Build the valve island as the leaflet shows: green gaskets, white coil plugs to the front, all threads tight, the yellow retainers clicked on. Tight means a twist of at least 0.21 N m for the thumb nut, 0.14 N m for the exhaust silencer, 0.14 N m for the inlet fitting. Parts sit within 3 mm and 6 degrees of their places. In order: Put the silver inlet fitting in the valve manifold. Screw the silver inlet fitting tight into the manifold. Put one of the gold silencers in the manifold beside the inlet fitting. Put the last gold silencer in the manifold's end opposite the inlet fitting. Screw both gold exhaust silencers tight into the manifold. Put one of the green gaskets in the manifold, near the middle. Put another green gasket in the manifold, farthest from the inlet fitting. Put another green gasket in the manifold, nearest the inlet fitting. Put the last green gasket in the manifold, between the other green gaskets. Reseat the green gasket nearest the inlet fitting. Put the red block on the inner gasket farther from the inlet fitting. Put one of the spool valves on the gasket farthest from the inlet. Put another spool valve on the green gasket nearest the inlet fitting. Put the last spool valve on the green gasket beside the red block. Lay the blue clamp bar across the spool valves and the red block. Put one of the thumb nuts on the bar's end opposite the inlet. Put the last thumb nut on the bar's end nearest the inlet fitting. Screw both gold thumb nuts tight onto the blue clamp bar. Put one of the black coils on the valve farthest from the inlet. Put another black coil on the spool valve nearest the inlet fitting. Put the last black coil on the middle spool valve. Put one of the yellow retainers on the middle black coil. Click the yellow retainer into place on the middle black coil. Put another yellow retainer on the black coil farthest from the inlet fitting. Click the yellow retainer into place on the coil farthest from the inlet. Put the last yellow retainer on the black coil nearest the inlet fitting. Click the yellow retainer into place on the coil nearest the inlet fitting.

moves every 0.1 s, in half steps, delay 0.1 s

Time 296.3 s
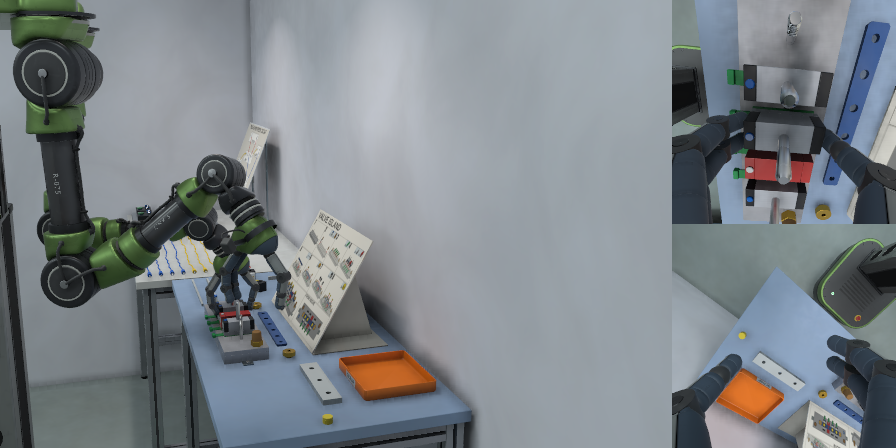C512 R463606570500600500412500547085t500448645i512551646m488551646e376599579 L434650687500600500595500530068t500543645i512457647m488457647e331598686

L498512501
L498498501
hold
hold
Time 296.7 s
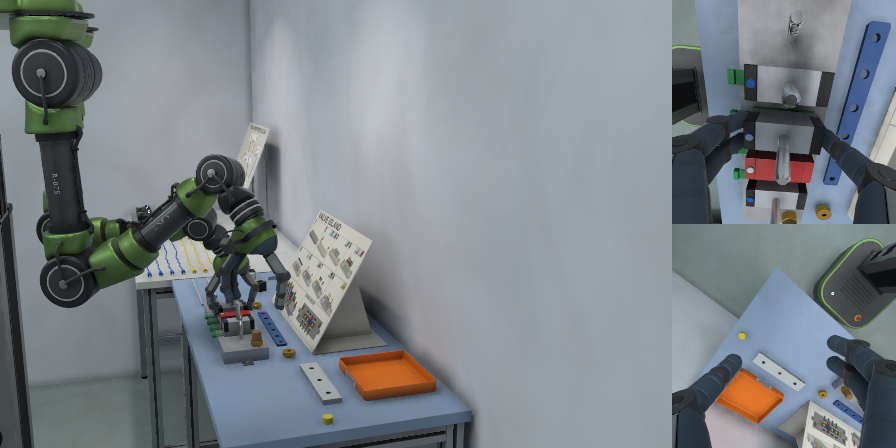C512 R463607570500600500412500547085t500448645i512551646m488551646e376599579 L434650687500600500595500530068t500543645i512457647m488457647e331598685

hold
hold
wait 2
L496502500
L493504499
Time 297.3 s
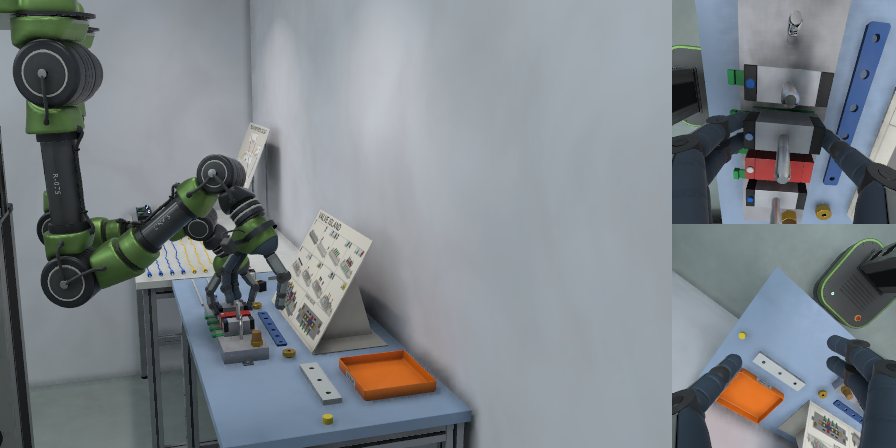C512 R463606570500600500412500547085t500448645i512551646m488551646e376599579 L434650687500600500595500530068t500543645i512457647m488457647e331598686

L493506499
L496506500
L497506499
L497506499498500501500
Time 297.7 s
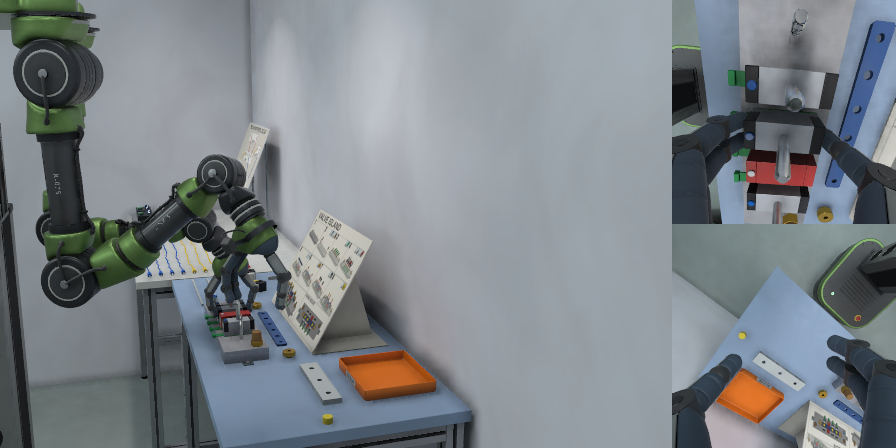C512 R463606570500600500412500547085t500448645i512551646m488551646e376599579 L433651687500600500595500530068t500543645i512457647m488457647e330598686

L497506499
hold
hold
L498498501
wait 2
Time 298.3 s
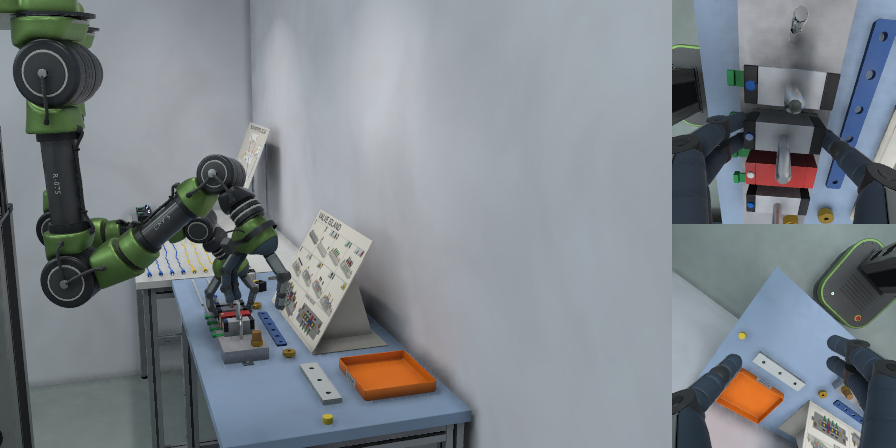C512 R463607570500600500412500547085t500448645i512551646m488551646e376599579 L434651687499600499595501530068t500543645i512457647m488457647e331598685

hold
R497498513500498500500t500505500i500496500m500496500 L497502499t500486499i500512499m500512499
R496498529500494500500t500513500i500488500m500488500 Lt500495500i500505500m500505500
R494498559500490500500t500513500i500488500m500487500 L497496499t500501500i500499500m500499500
R492500587500484500500t500513500i500488500m500488500 L497484499t500502500i500498500m500498500
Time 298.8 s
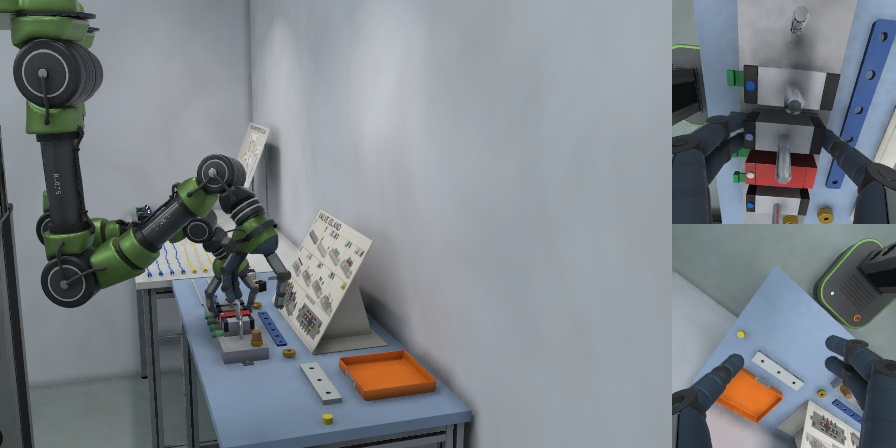C512 R463606572499600500411500545071t500456645i512544647m488544646e376599579 L433651686500600500595500530070t500544645i512457647m488457647e331598685

R490500619500478500500t500512500i500488500m500488500 L497462499t500502500i500496500m500496500
R488498642501474502500t500512500i500488500m500488500 L496438502t500503500i500496500m500496500
R488498656501472502500t500511500i500488500m500488500 L491418513500496500500t500507500i500494500m500494500
R487498663501470502500t500502500i500498500m500499500 L487406527500490500500t500506500
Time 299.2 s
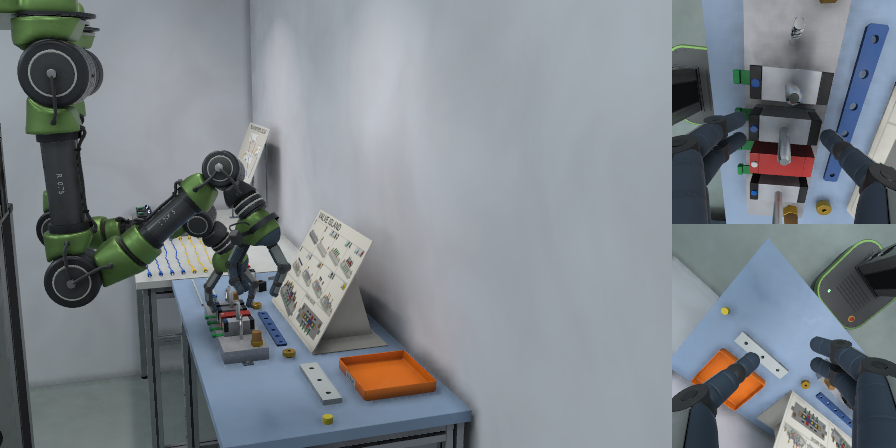C512 R462606593499600499406499533043t500470645i512531647m488530646e378599580 L433644687500600500595500530077t500547645i512453647m488453647e331598685

R488504665503470501500t500507499i500494499m500495499 L477398552500478500500
R489510666503470501500t500500501i500499500m500499500 L465394573500470500500
R489524666504470503500t500506499i500494499m500494499 L452396597501460502500
R488538665503470501500t500501501i500498501m500498501 L446402612501454502500
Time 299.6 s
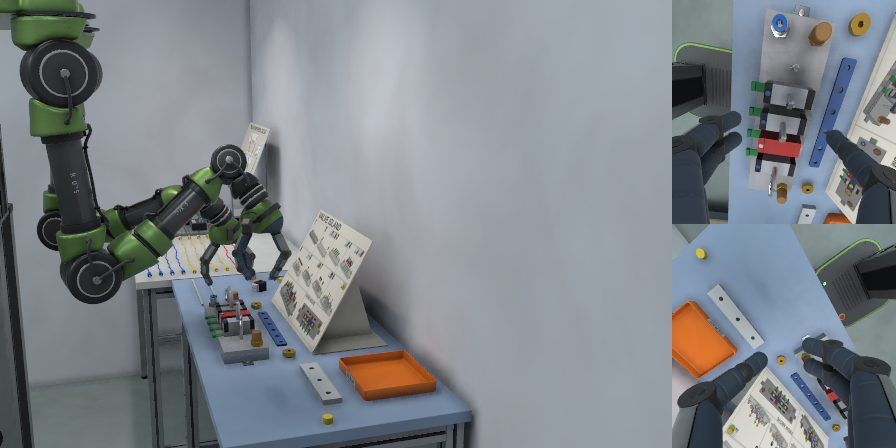C512 R461608622499600499401499516033t500475645i512525646m488526646e385598586 L429627696500600499591500542085t500552645i512450647m488449647e331598684

R488558660503470501500t500504499i500497500m500498500 L443410622501450502500
R488574656503470501500t500509498i500493499m500494499 L438420627501448502500
R491586652504472503500t500499500i500499500m500499500 L437434630503446501500
R491594648504472503500 L437452630503446501500
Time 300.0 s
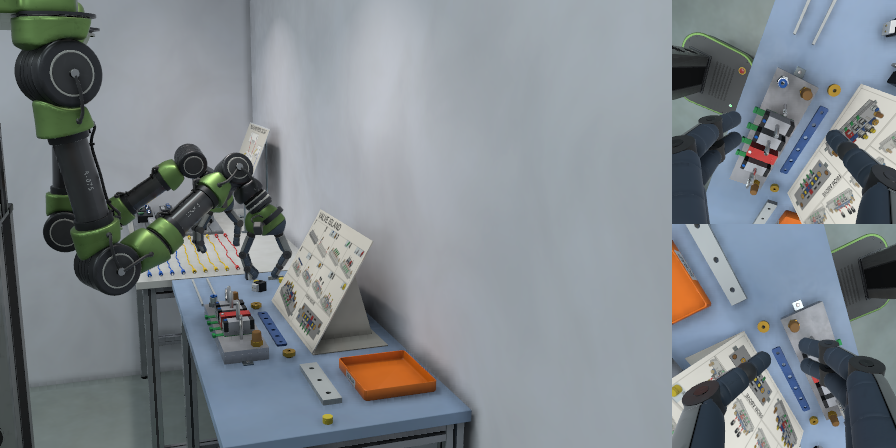C512 R459618650498600498400498498022t500482644i512520646m488521646e389597594 L420612717500600499574501567085t500552645i512449647m488449647e336598682

R490598646503472501500 L444472617503452501500
R490600641503474501500 L452486600501458502500
R491598634504476500500i500501500 L464496572502470504500
R493594620504478500500 L477498547501480502500
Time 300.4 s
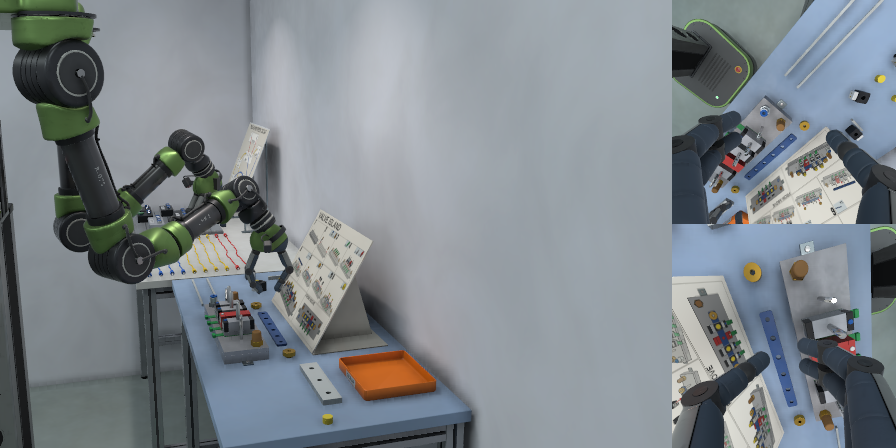C512 R458635675497600498402496481028t500477645i512522646m488522646e394593606 L411607737501600499552501585085t500552645i512449647m488449647e342599684

R494582592504482500500 L487500522503490501500
R495568563504488500500
R498548532 L497498499
R499530512
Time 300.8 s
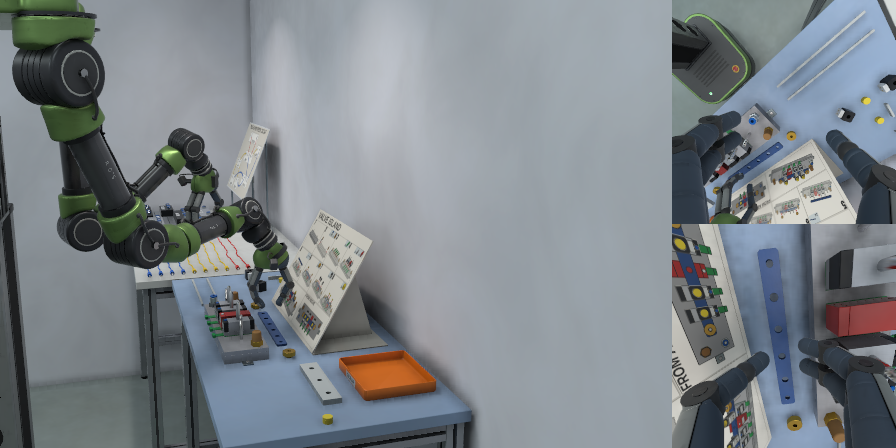C512 R457649691496600498404496472029t500477645i512523646m488522646e397589614 L409607742500600500547500588085t500552645i512449647m488449647e342599684

R501514502502498499500
hold
R499500498
hold
